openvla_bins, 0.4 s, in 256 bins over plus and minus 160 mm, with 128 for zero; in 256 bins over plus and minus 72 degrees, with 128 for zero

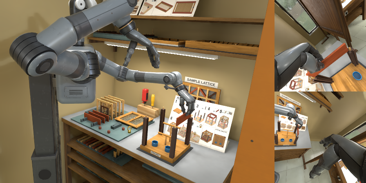R 13 -110 881, -6 96 29, 98 -1 22, 96, tips 17 -13 122, 29 106 123, 6 107 125, -18 107 121. L 288 126 1311, -2 96 28, -75 -20 64, 1, tips 17 -38 123, 24 -56 125, 6 -55 124, -13 -37 61. Camera 1588, 6 -96 -29

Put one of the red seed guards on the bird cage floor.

128 128 128 128 128 128 255 128 128 128 128 128 128 128 128 128 128 128 128 127 137 131 128 128 128 1 128 128 128 128 128 128 128 128 128 128 128 128
